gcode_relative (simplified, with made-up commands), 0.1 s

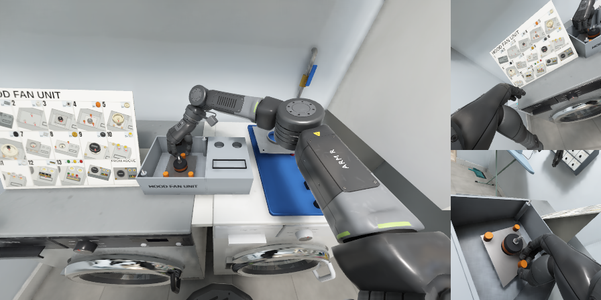R 583 -34 39, -1 0 -100, -21 98 0, 13, tips 15 31 125, 24 59 126, 6 58 126, -10 40 66, -21 39 60. L 332 422 204, 0 0 -100, -100 9 0, 96, tips 15 12 123, 21 -106 124, 4 -106 125, -13 -107 122, -28 -104 102. Base. Head -20 35. Camera 142 -28 445, 69 -28 -67, -34 -94 5

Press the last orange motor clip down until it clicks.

T1 G91 G1 X0.0 Y0.0 Z0.0 A0.0 B0.0 C0.0 S0.0
T1 M100 (thumb) 1.0 7.9 -2.1
T1 M100 (index) 0.0 -2.3 -0.3
T1 M100 (middle) -1.0 -2.1 -0.7
T1 M100 (little) -0.3 0.1 -1.1
